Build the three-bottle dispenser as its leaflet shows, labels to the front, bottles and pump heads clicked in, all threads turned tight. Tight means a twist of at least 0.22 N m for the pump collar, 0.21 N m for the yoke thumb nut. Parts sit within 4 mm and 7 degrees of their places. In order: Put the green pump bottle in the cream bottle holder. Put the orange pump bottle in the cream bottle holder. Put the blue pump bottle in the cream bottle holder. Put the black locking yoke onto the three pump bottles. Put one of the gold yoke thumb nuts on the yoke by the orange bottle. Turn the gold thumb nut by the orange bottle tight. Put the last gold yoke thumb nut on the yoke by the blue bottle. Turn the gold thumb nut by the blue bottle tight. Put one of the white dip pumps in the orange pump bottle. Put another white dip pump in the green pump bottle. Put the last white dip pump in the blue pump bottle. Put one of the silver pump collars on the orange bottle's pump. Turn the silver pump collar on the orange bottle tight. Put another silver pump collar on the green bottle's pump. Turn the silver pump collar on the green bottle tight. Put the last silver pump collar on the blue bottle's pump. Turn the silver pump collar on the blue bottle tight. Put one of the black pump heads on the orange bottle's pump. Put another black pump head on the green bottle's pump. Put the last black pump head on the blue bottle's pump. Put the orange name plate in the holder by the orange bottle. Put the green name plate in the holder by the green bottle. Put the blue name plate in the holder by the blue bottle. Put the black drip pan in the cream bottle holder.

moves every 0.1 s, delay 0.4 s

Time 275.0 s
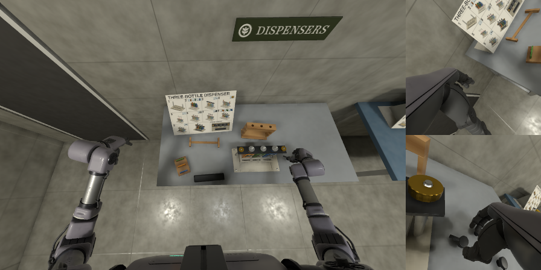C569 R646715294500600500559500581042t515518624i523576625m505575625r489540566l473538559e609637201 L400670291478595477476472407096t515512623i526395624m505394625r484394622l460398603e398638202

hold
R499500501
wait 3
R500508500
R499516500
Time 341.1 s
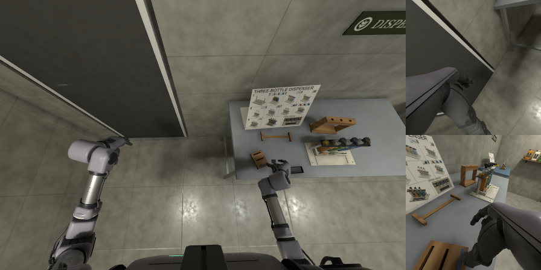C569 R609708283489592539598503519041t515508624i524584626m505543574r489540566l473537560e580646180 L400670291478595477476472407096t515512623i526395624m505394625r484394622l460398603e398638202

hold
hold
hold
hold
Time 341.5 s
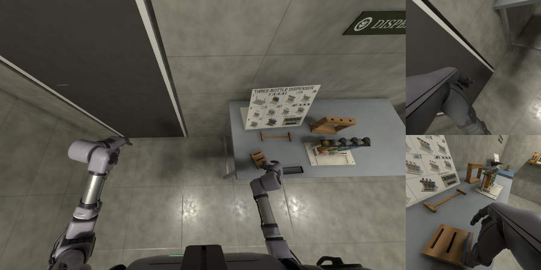C569 R602712282489593536597503523041t515508624i524584626m505543574r489540566l473537560e573648180 L400670291478595477476472407096t515512623i526395624m505394625r484394622l460398603e398638202

hold
R501500500
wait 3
R500507500500499500500
R500514500
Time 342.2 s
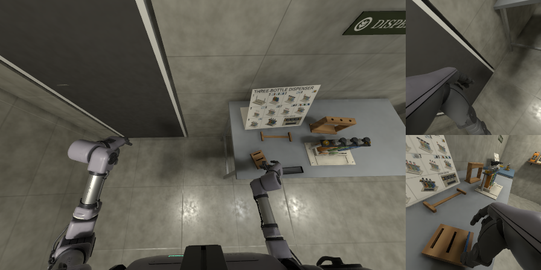C569 R602712282489593536597503523041t515508624i524584626m505543574r489540566l473537560e573648180 L400670291478595477476472407096t515512623i526395624m505394625r484394622l460398603e398638202

R500516500
R499514500
R500509500
hold
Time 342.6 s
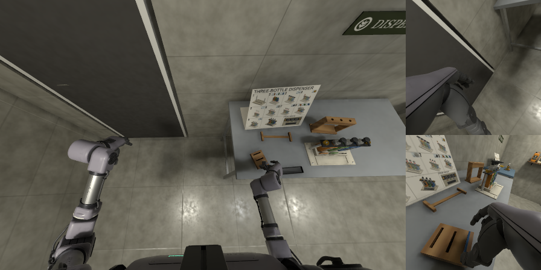C569 R602714282488593536597503524041t515508624i524584626m505543574r489540566l473537560e573648181 L400670291478595477476472407096t515512623i526395624m505394625r484394622l460398603e398638202

hold
Ri500498500
Rt500504500i499495500
Rt500507500i499491500
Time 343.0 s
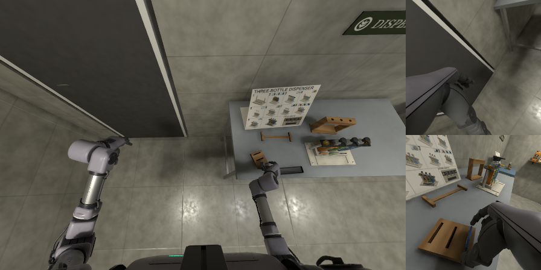C569 R602719282488593536597503524041t515508624i524584626m505543574r489540566l473537560e572649182 L400670291478595477476472407096t515512623i526395624m505394625r484394622l460398603e398638202

Rt500510500i499490500
Rt500510500i499495500
Rt500497500i500499500
Rt501504500i499492499m500500499r500500499l500500499
Rt502511498i499484496m500500497r500500497l500500497
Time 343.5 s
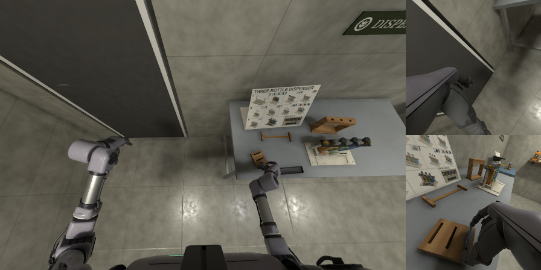C569 R602719282488593536597503524033t515513624i523577626m505543574r489540566l473537560e573649182 L400670291478595477476472407096t515512623i526395624m505394625r484394622l460398603e398638202

R500499500t502520497i499481495
R500495500m500500497r500500497
R500491500t502523496i498481495m500500497r500500497l500500498
R500490500t503522496m500500497l500500498
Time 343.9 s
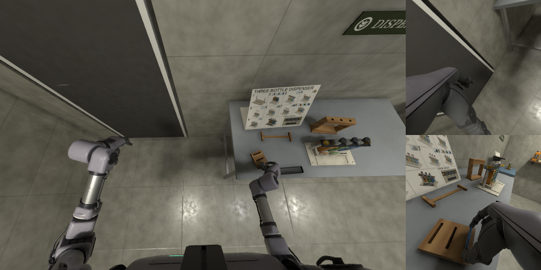C569 R602719282488593536597503524030t515513625i523574626m505543573r489540565l473538559e573648182 L400670291478595477476472407096t515512623i526395624m505394625r484394622l460398603e398638202

R501489501m500500497r500500497l500500498
R510487503501501501500m500500497r500501497l500500498
R522485505503503502500
R536490507505506504500m500500497r500501498l500501498
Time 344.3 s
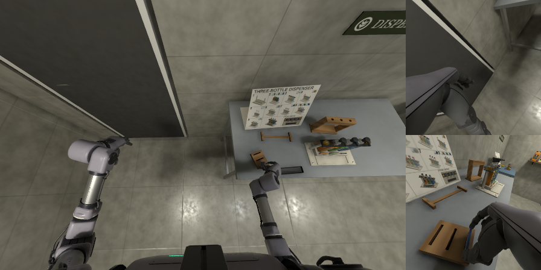C569 R602716282488593536597503524029t513514624i523573625m505543569r489540561l473538556e573648182 L400670291478595477476472407096t515512623i526395624m505394625r484394622l460398603e398638202

R544497509506507505500
R540500508505506504500
R527500506504505503500m500501499r500501499l500501499
R512501502
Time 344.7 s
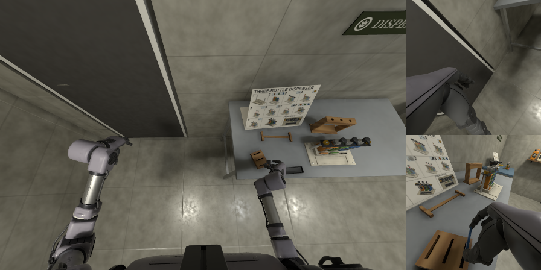C569 R608711284487591539598505521028t513515624i523573625m505543566r488541558l473538554e578647181 L400670291478595477476472407096t515512623i526395624m505394625r484394622l460398603e398638202

hold
R500500500t504521496m500501499r500501499l500501499
hold
hold
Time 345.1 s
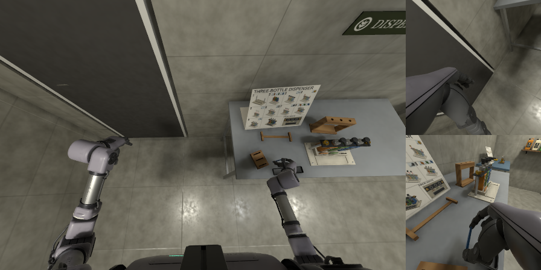C569 R622710287486588546599509514029t513515624i523573625m505544564r488542557l473539552e592643184 L400670291478595477476472407096t515512623i526395624m505394625r484394622l460398603e398638202

hold
B500497500
B500489500
B500477500
Rt505521497 B500466500
B500455500
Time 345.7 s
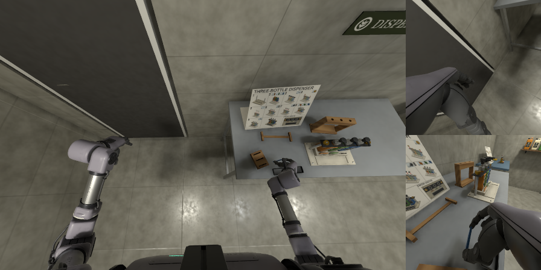C569 R623711287486588546599509513029t514515624i523573625m505545562r488543556l472540551e593643184 L400670291478595477476472407096t515512623i526395624m505394625r484394622l460398603e398638202

B500447499
B500440499
B500436500
B500435500
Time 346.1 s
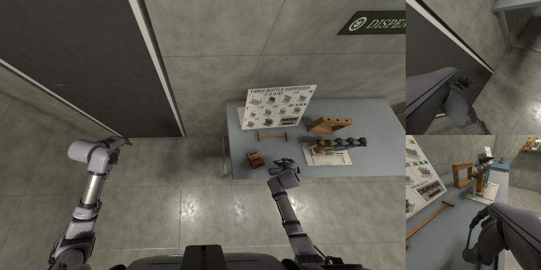C569 R622711287486588546599509513029t514515624i523573625m505545562r488543556l472540551e595643184 L400670291478595477476472407096t515512623i526395624m505394625r484394622l460398603e400638202

R499500500 B500434500
B500437499
B500442499
B500448500
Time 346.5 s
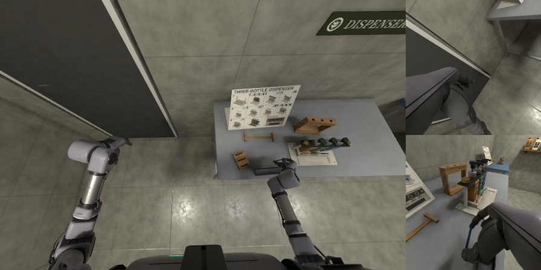C569 R623710287486588546599509513030t515514624i523573625m505545562r488543556l472540551e596643184 L400670291479595477476472407096t515512623i526395624m505394625r484394622l460398603e402638202

B500456500
B500467500
B500477500
B500489500
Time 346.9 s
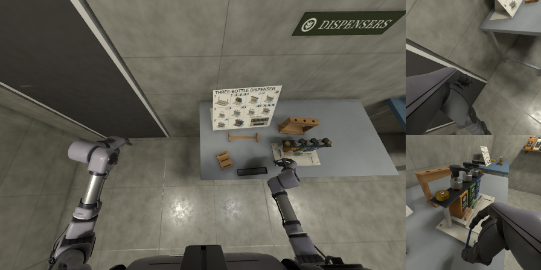C569 R623710287486588546599509513030t515514624i523573625m505545562r488543556l472540551e596643184 L400670291478595477476472407096t515512623i526395624m505394625r484394622l460398603e401638202

Rt502522496
hold
hold
hold
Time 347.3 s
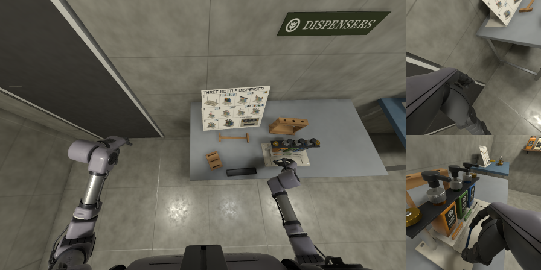C569 R623710287486588546599509513030t515514624i523573625m505545562r488543556l472540551e593643184 L400670291478595477476472407096t515512623i526395624m505394625r484394622l460398603e398638202

hold
hold
R511497502502502501500
R523495505504504503500
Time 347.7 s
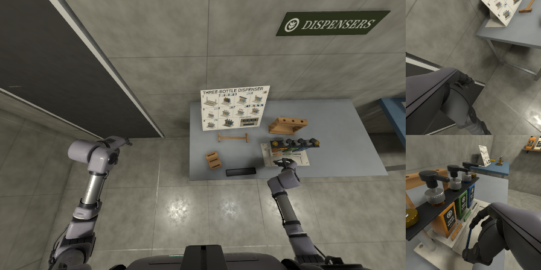C569 R623710287486588546599509513030t514515624i523573625m505545562r488543556l472540551e593643184 L400670291478595477476472407096t515512623i526395624m505394625r484394622l460398603e398638202

R537492509506507504500
R546490511507509505500
R551489512508510505500
R552490512508510504500
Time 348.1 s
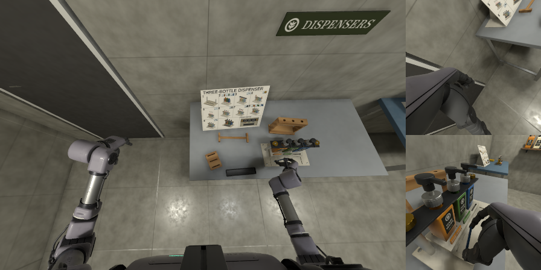C569 R624710288486587547599510512029t514515624i523573625m505545562r488543556l472540551e594643184 L400670291478595477476472407096t515512623i526395624m505394625r484394622l460398603e398638202

R549498511508510504500
R542506510507509503500
R524514505504505502500
R508517502
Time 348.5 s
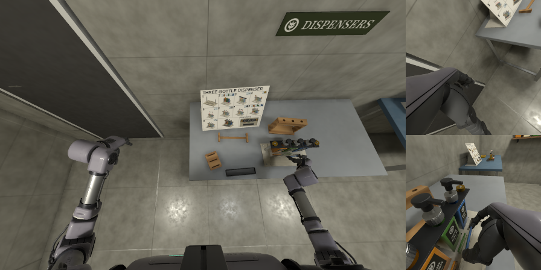C569 R645705293487580559599517500029t514515624i523573625m505545562r488543556l472540551e607637189 L400670291479595477476472407096t515512623i526395624m505394625r484394622l460398603e398638202

R499513500t505521496
hold
hold
hold
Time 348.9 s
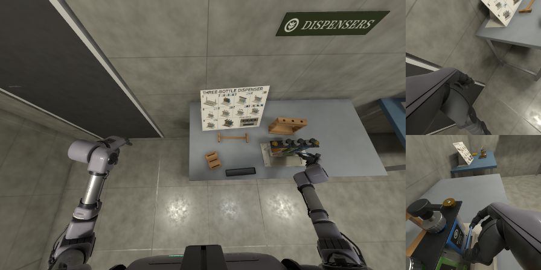C569 R660708297489574566597521492029t514515624i523573625m505545562r488543556l472540551e611636198 L400670291478595477476472407096t515512623i526395624m505394625r484394622l460398603e398638202

hold
hold
hold
hold
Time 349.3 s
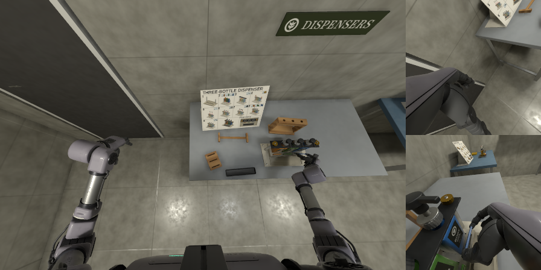C569 R660711297489574566597521492030t515514624i523573625m505545562r488543556l472540551e609637199 L400670291478595477476472407096t515512623i526395624m505394625r484394622l460398603e398638202

hold
R500501500
R500503500
R500505500
R501505500t502521496
R500504500
R500503499
R500502498
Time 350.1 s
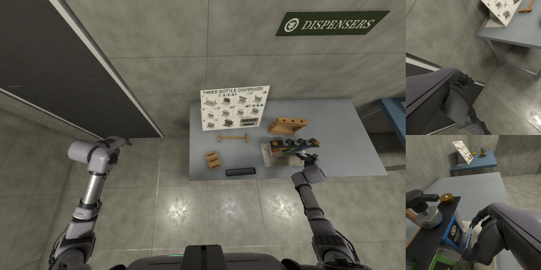C569 R660711297490574566597521492030t515514624i523573625m505545562r488543556l472540551e608638200 L400670291478595477476472407096t515512623i526395624m505394625r484394622l460398603e398638202

R500501496
R501501496
R501500500495499499500
R501499505491499499500
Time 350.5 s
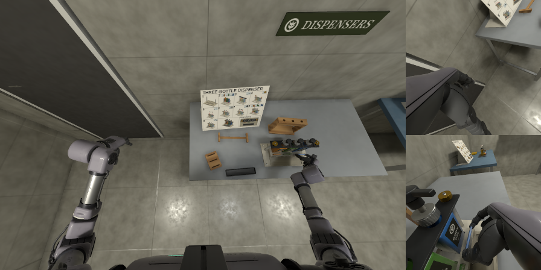C569 R660713297489574566597521492030t514515624i523573625m505545562r488543556l472540551e607638201 L400670291478595477476472407096t515512623i526395624m505394625r484394622l460398603e398638202

R501499508492499500500
R501500507494499500500
R501501505495499500500
R501501505496500499500
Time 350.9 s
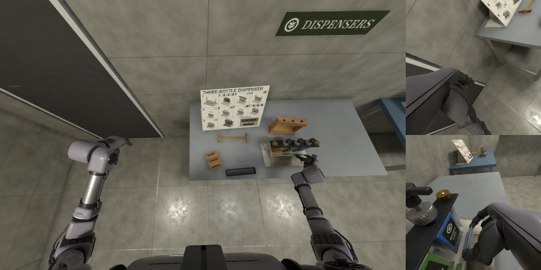C569 R660713296490577563598520492030t514515624i523573625m505545562r488543556l472540551e608638201 L400670291478595477476472407096t515512623i526395624m505394625r484394622l460398603e398638202

R500502504497500497500
R498504503499500494500
R497505501500500492500
R497505500501500492500
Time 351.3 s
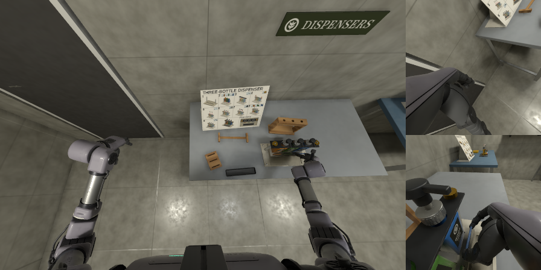C569 R660714298489582556598519491030t514515624i523573625m505545562r488543556l472540551e607638205 L400670291478595477476472407096t515512623i526395624m505394625r484394622l460398603e398638202

R498505501503500494500
R498506500504500496500
R498506499503500498500
R499506500503500500500
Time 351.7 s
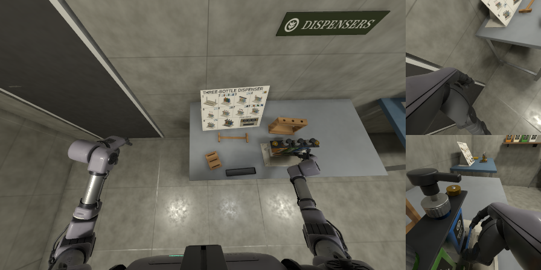C569 R660715299496584554599510491030t514514624i523573625m505545562r488543556l472540551e604641208 L400670291478595477476472407096t515512623i526395624m505394625r484394622l460398603e398638202

hold
hold
hold
R500500500t504516498i499485497
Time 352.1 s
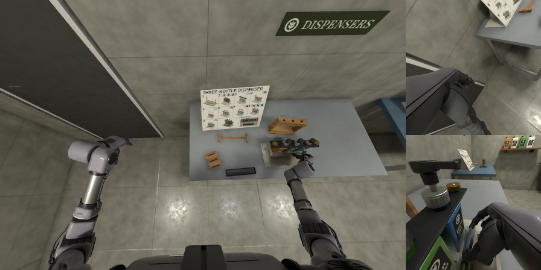C569 R659718299501582558599505491030t514515624i523573625m505545562r488543556l472540551e601642208 L400670291478595477476472407096t515512623i526395624m505394625r484394622l460398603e398638202

Rt501506499i499495499
Rt500499500i500501500
hold
Rt500499500
Rt500499500i500501500
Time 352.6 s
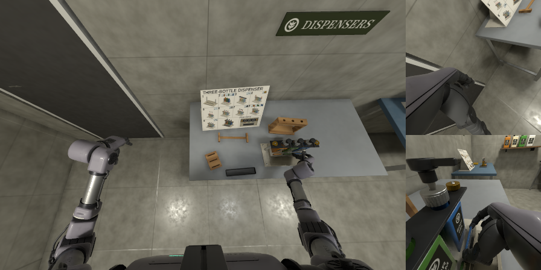C569 R659718299500581559599506491030t514514624i523573625m505545562r488543556l472540551e601642209 L400670291478595477476472407096t515512623i526395624m505394625r484394622l460398603e398638202

Rt500497500i500502500
Rt500497500i500503500
Rt500498500m500500501r500499501l500500501
Rt500499500
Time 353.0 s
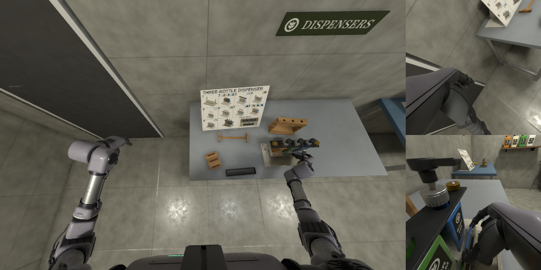C569 R659718299500581559599506491033t514512624i523575625m505545562r488543556l472540551e601642209 L400670291478595477476472407096t515512623i526395624m505394625r484394622l460398603e398638202

R500499500r500500501
R500493500
R500485498
R501479491i500501500m500499501r500499501l500499501
